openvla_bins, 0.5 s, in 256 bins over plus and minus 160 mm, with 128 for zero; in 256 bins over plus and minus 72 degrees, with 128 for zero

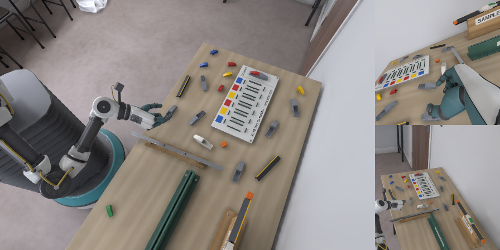R -91 -54 845, 65 -27 71, 65 68 -33, 29, tips 15 16 124, 15 76 125, 6 44 74, -10 40 66, -22 39 60. Base. Camera 825, -4 -45 -89

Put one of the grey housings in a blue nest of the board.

125 130 164 112 110 114 12 128 136 126 128 118 127 128 128 127 128 128 127 128 128 127 128 128 128
